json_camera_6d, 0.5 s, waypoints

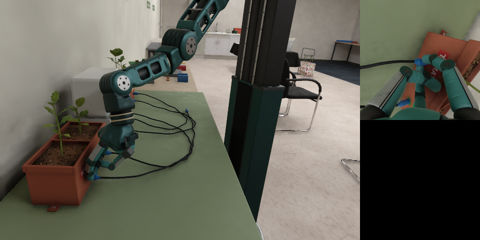R -221 144 659, -52 85 10, -85 -52 -7, 22, tips 0 30 106, 12 7 154, -12 7 155. Base. Camera 434, 5 -93 -37
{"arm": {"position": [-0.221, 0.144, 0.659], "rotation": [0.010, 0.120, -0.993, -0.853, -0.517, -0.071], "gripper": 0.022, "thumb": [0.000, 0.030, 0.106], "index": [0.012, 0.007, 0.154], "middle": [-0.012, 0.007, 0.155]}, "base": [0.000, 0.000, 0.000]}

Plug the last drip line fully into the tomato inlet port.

{"arm": {"position": [-0.217, 0.146, 0.660], "rotation": [0.009, 0.121, -0.993, -0.852, -0.519, -0.071], "gripper": 0.006, "thumb": [0.000, 0.028, 0.103], "index": [0.004, 0.002, 0.151], "middle": [-0.002, 0.001, 0.149]}, "base": [0.000, 0.000, 0.000]}
